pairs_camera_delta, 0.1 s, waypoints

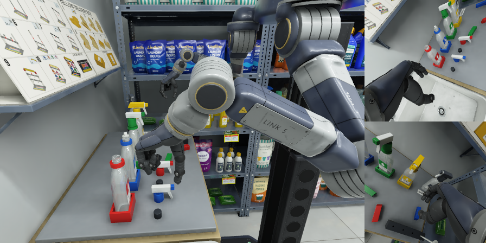R -68 -142 1095, 11 93 35, -99 10 5, 28, tips 15 25 124, 24 68 125, 6 68 125, -10 40 66, -21 39 60. L -41 113 437, 1 93 36, 84 19 -51, 57, tips 15 -11 125, 24 -83 126, 6 -83 126, -10 -40 66, -21 -39 59. Base. Camera 563, -1 -93 -36

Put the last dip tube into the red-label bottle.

R: position x=+40 y=-10 z=+82 rotation rx=+1.0 ry=+17.8 rz=+10.0 grip=+1 thumb thumb_x=+0 thumb_y=+0 thumb_z=+0 index index_x=+0 index_y=+1 index_z=+0 middle middle_x=+0 middle_y=-1 middle_z=+0 ring ring_x=+0 ring_y=+0 ring_z=+0 little little_x=-1 little_y=+0 little_z=+0 | L: position x=+0 y=+1 z=-1 grip=+1 thumb thumb_x=+0 thumb_y=+0 thumb_z=+0 index index_x=+0 index_y=+0 index_z=+0 ring ring_x=+0 ring_y=+0 ring_z=+0 little little_x=+0 little_y=+0 little_z=+0
